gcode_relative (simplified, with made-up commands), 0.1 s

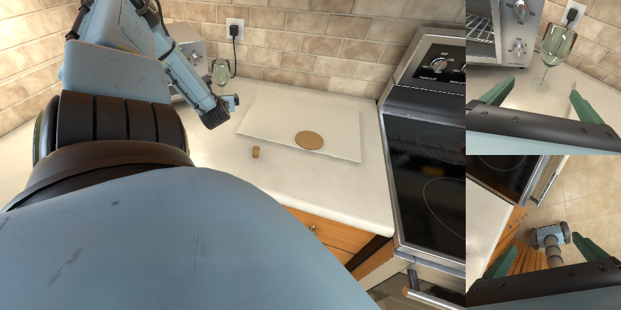R 422 4 253, 0 0 -100, 0 -100 0, 110. L 298 734 90, 39 86 -33, 92 -39 9, 110. Camera 54 74 510, 29 64 -71, 91 -41 0

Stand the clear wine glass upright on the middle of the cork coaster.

T2 G91 G1 X4.8 Y12.8 Z-4.8 A0.9 B1.0 C-2.2 S110.0
